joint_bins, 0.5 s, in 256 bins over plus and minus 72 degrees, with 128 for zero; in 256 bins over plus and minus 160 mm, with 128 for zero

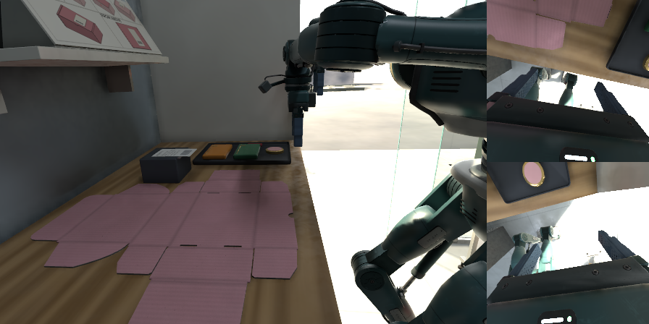R joints 155 85 -133 121 -74 105 -143, 323 -380 213, 0 0 -100, 0 -100 0, 110. L joints 96 5 -92 89 -84 89 -97, 413 -58 123, 0 0 -100, 0 -100 0, 110. Torso joints 347. Base. Camera 453 685 303, 14 -94 -32, -99 -13 -5

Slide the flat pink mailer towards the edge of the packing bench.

89 101 149 117 132 91 148 113 128 143 125 134 120 124 120 232 128 128 128 128
